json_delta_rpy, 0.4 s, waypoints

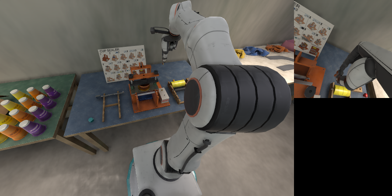R 618 -149 313, 4 -1 -100, 96 -28 4, 7, tips 22 46 176, 22 85 178, 10 64 89, -14 61 79, -31 60 72. Base. Head -15 50. Camera 15 136 658, 62 -17 -77, -26 -97 0

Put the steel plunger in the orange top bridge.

{"arm": {"position": {"x": -53.1, "y": 152.7, "z": 11.5}, "rotation": {"roll": 0.5, "pitch": 0.4, "yaw": 0.2}, "grip": 0.00, "thumb": {"thumb_x": 1.3, "thumb_y": 12.8, "thumb_z": -3.7}, "index": {"index_x": 2.0, "index_y": -13.1, "index_z": -3.7}, "middle": {"middle_x": -0.1, "middle_y": 0.1, "middle_z": 0.1}, "ring": {"ring_x": -0.5, "ring_y": -0.2, "ring_z": 0.4}, "little": {"little_x": 0.6, "little_y": 0.0, "little_z": 0.0}}, "base": {"forward": 0.2, "left": 0.0, "turn_left": 0.0}, "head": {"pan": 0.1, "tilt": -0.1}}
